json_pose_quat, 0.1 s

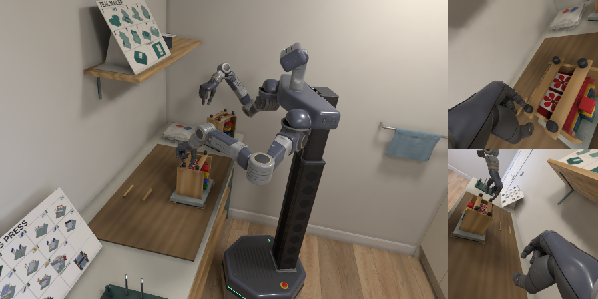R 403 -379 355, 18 18 -97, 69 68 26, 18, tips 15 24 124, 15 70 126, 7 44 74, -10 40 66, -21 39 59. L 521 97 242, 1 -1 -100, -65 76 -1, 21, tips 15 -24 124, 15 -76 127, 6 -44 74, -10 -41 66, -21 -39 59. Base. Camera 587 1375 1024, -16 -86 -48, -99 13 9
{"right": {"position": [0.403, -0.379, 0.355], "rotation": [0.049, 0.382, 0.915, 0.121], "gripper": 0.018, "thumb": [0.015, 0.024, 0.124], "index": [0.015, 0.070, 0.126], "middle": [0.007, 0.044, 0.074], "ring": [-0.010, 0.040, 0.066], "little": [-0.021, 0.039, 0.059]}, "left": {"position": [0.521, 0.097, 0.242], "rotation": [0.000, -0.348, 0.937, -0.007], "gripper": 0.021, "thumb": [0.015, -0.024, 0.124], "index": [0.015, -0.076, 0.127], "middle": [0.006, -0.044, 0.074], "ring": [-0.010, -0.041, 0.066], "little": [-0.021, -0.039, 0.059]}, "base": [0.000, 0.000, 0.000]}

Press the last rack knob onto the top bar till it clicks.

{"right": {"position": [0.401, -0.379, 0.355], "rotation": [0.050, 0.382, 0.915, 0.121], "gripper": 0.017, "thumb": [0.015, 0.025, 0.124], "index": [0.015, 0.069, 0.126], "middle": [0.006, 0.044, 0.074], "little": [-0.022, 0.039, 0.059]}, "left": {"position": [0.521, 0.095, 0.250], "rotation": [0.000, -0.348, 0.937, -0.003], "gripper": 0.020, "index": [0.015, -0.073, 0.126], "middle": [0.006, -0.043, 0.074]}}
